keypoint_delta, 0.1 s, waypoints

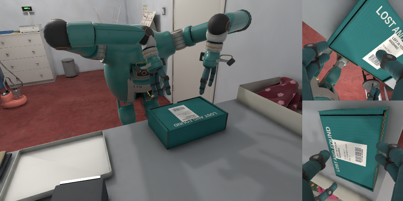R 34 301 654, 27 88 -39, -34 47 81, 77, tips 0 -48 146, 12 47 147, -12 47 147. L 207 295 685, -10 99 4, -47 -1 -88, 79, tips 0 49 145, 12 -47 147, -12 -48 147. Base. Camera 1238, -2 46 89, 100 4 0

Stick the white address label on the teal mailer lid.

R460482435499530529490502549t500499500i500502500m500502500 L569486514503499492478497513t500500500i500499500m500499500 B500500500
